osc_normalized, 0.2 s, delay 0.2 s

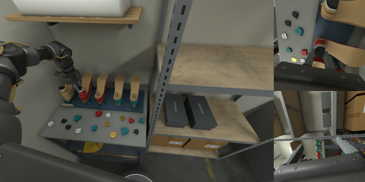R 75 -215 -25, 99 9 10, 11 -11 -99, 110. L 561 566 206, -1 0 -100, 99 15 -1, 30. Base. Camera 127 19 748, 67 16 -73, 23 -97 0

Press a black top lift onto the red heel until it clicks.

[0.000, 0.000, 0.000, 0.000, 0.000, 0.000, -1.00, -0.003, -0.004, -0.036, 0.003, -0.012, -0.016, 0.64, 0.000, 0.000, 0.000]
